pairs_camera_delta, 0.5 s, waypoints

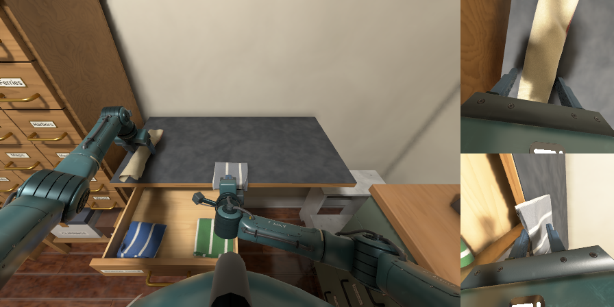R -6 103 638, 0 -27 96, -1 -96 -27, 36. L -355 -10 756, -1 50 87, 100 1 1, 78. Base. Head 0 42. Camera 1380, 0 -74 -67

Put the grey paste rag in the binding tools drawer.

R: position x=+0 y=+0 z=+0 grip=-11 | base forward=+0 left=+0 turn_left=+0.0
